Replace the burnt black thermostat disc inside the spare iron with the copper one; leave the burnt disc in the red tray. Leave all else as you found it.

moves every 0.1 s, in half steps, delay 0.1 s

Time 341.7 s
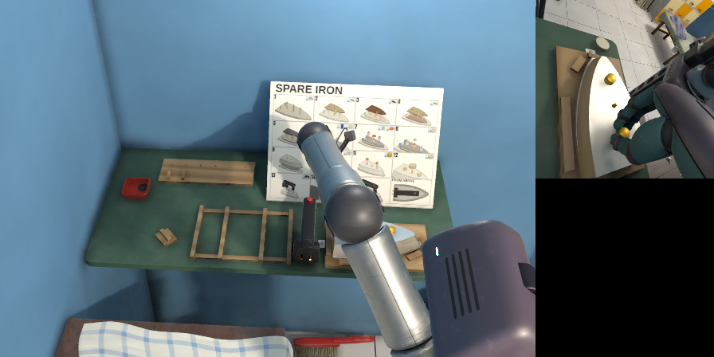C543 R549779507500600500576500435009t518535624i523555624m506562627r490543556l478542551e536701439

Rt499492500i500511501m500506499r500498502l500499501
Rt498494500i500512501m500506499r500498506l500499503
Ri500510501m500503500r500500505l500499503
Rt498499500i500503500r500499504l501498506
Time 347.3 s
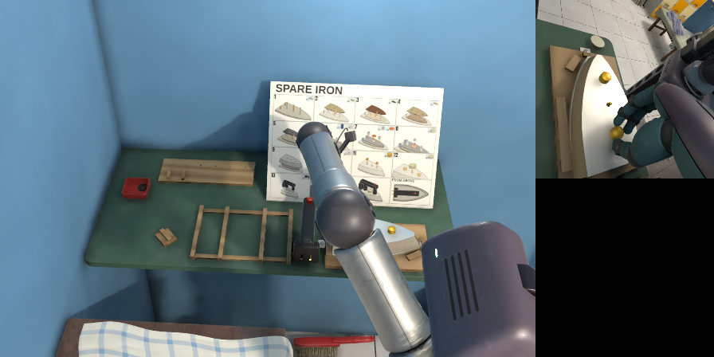C543 R549779506500600500575500434015t513530624i524561625m506558624r490543556l478541551e533703438

Rr500499503l500498505
Rt501500500i499502500r500498506l500499503
R501498499r500499504l501497504
R504480498500498500500t500502500m501501500l501498503
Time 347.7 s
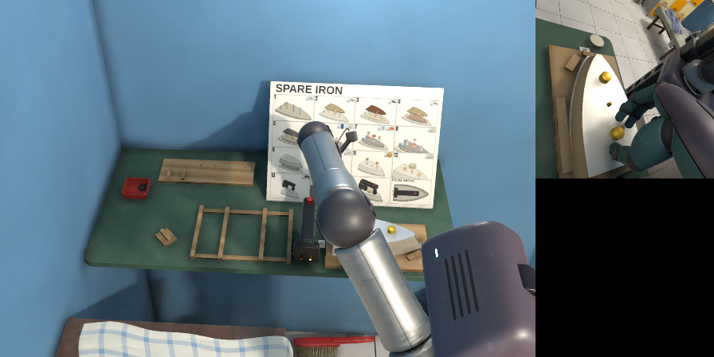C543 R549779506500600500574500433027t515525624i524568626m506567625r490541561l478540555e533703438

R507452498500494500500t500498500i500502500m501503500r500500502
R525436496500476500500t500490500i500510500m500510500r500500502
R548436489500454500500r500500502l500501501
R573454485500430500500t500493500m500507500r500500502
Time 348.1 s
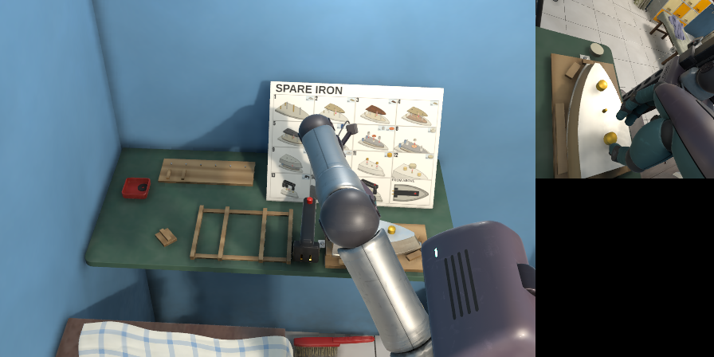C543 R552771506500600500581500442041t515519624i524575626m506575625r490541564l479538558e536699434

R591472479500412500500r500500502l500501501
R601488480500400500500l500500501
R605494479501394499500
R605498479501392499500r500499501
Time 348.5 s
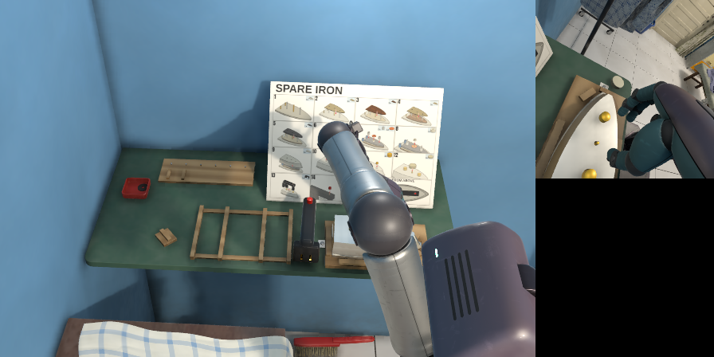C543 R565768503499600500598501482046t515516624i524578626m506577625r490541566l478539559e545691424

R606500477501392499500
R606502477501392499500
R606502477501392499500
R604504477501394499500
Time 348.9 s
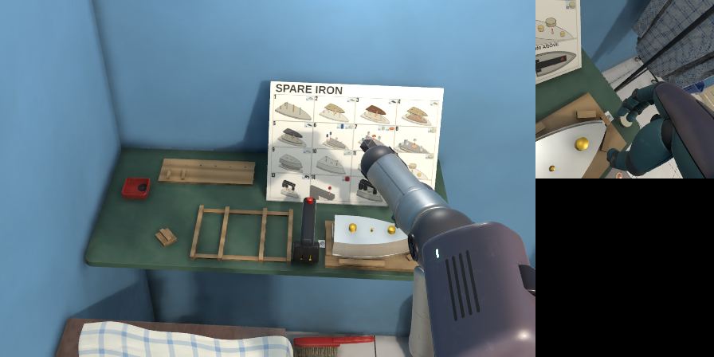C543 R582768500499600500591501541046t515516624i524578626m506577625r490540566l478539559e565682407

R601510477501396499500
R591532479501408499500
R576562484501424499500
R552584490501448499500
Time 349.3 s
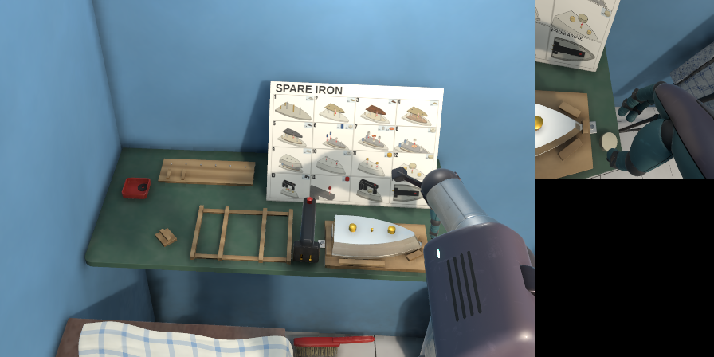C543 R598771496499600499556502583046t515516624i524578626m506577625r490540566l478539559e581682392

R531590495
R517572499503488497500
hold
R506518500
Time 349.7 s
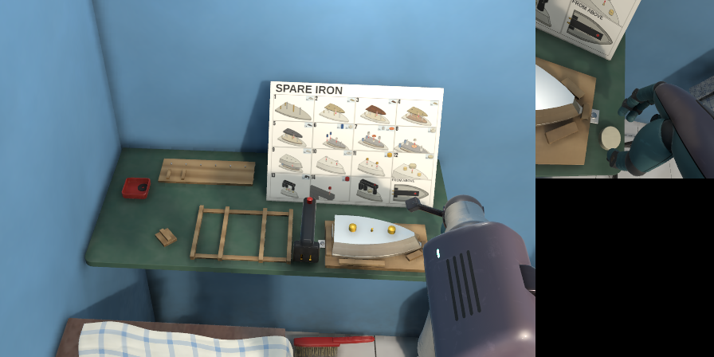C543 R602785496500600499540501592046t515516624i524578626m506577625r490540566l478539559e572682401

hold
hold
hold
R500514500
R500528500
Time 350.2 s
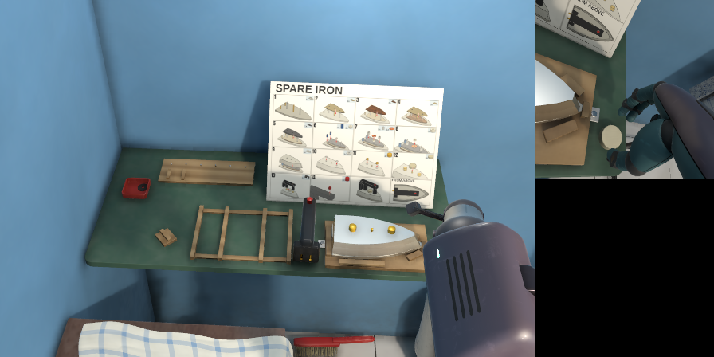C543 R603785495500600500540500592046t515516624i524578626m506577625r490540566l478539559e571682402

R501540499
R501542499
R503532497
hold
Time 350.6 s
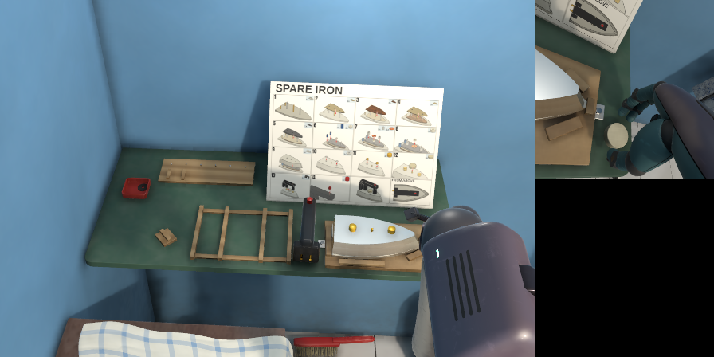C543 R603791495500600500540500592046t515516624i524578626m506577625r490540566l478539559e568682408

hold
Rt500505500i500494500m500495500
hold
Rt500505500i500494500m500495500
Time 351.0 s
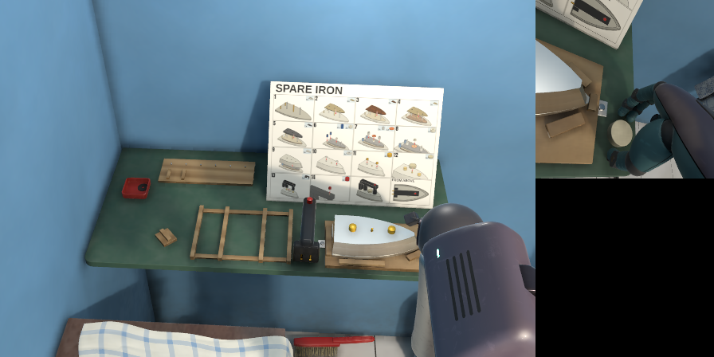C543 R603793495500600500540500592045t515517624i524577626m506576625r490540566l478539559e568682409

Rt500504500i500494500m500495500
Rt500504500i500494500m500495500
Rt500504500i500494500m500495500
Rt500500499i500498500m500499500
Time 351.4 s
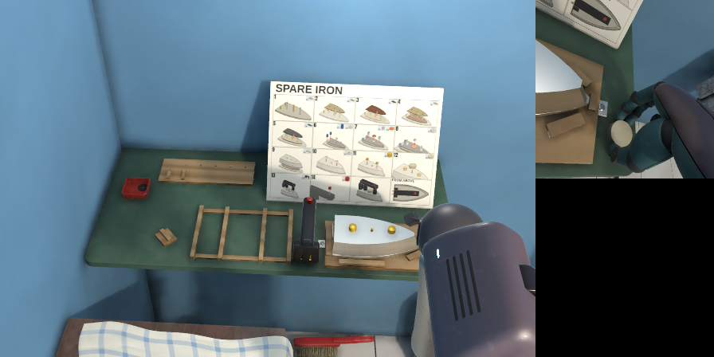C543 R603793495500600500540500592032t515522624i524569626m506570626r490540566l478539559e568682409

Rt500506499i500497499m500498499r500500499
Rt501512497i499495498m500496498r500500497l501501498
Rt501516497i499493498m500494498l501501497
Rr500500497
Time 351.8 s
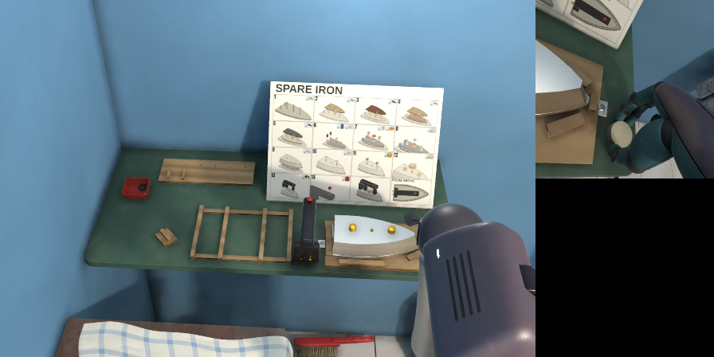C543 R603793495500600500540500592030t515523624i524567625m507569625r490540565l479539558e568682409

Ri499493498m499493498r500500497l501500498
Ri499492498r500500497l500500498
Rr500500497l500500498
hold
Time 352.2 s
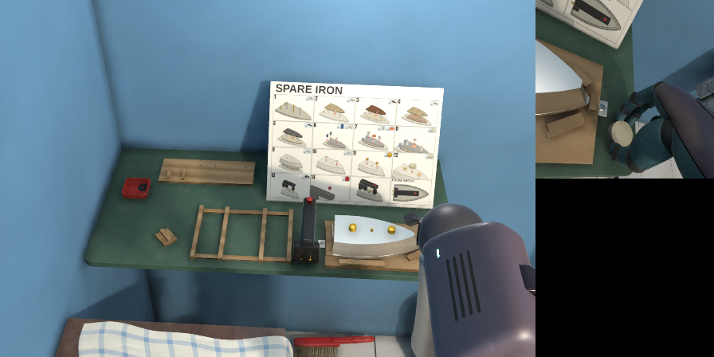C543 R603793495500600500540500592029t515524624i524567625m506568625r490540562l479540556e568682409

Rt502514497r500500497l500501498
hold
R500484500
R497460500r500501498l500501498
R493436502501498501500
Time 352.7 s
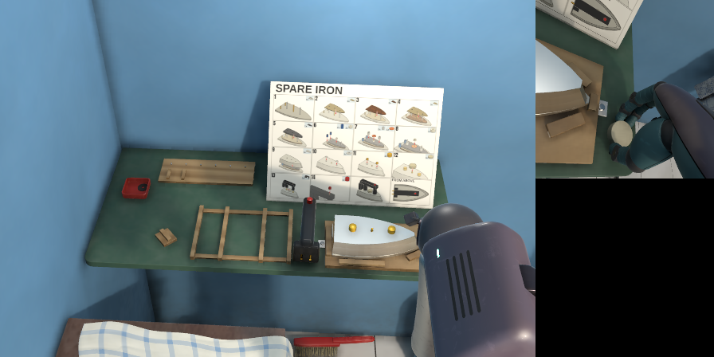C543 R603792495500600500540500592029t515524624i524567625m506568625r490540558l479541553e568682407

R486426501501496501500
R479424503500494500500t501514497r499502499l500501499e592500418
R454430512500488500500e579504439
R418438523500480497500e548504465
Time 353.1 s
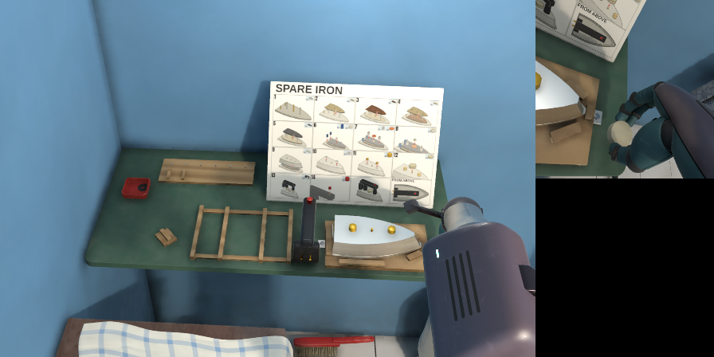C543 R600782496499600500538500593029t515524624i524567625m506568625r490541557l478542551e577682397

R380456532501472499500
R356476538500468500500
R348492538500466500500
R351502538500464500500
